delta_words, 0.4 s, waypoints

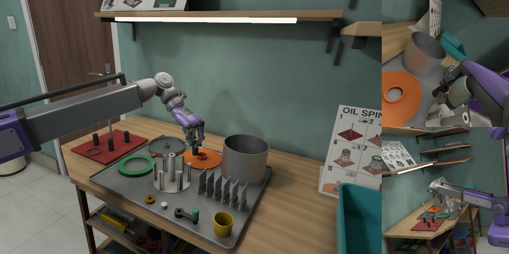R 24 360 703, 11 99 -8, 78 -14 -62, 13, tips 15 32 122, 24 60 122, 6 60 123, -8 29 64, -17 31 56. Base. Camera 484, 1 39 92, 100 -3 0

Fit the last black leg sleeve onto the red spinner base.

R left 118 up 9 away 105 cw 1 tipleft 1 close 13t501512496i499495499m500493497r500500499l501499501 B500500500
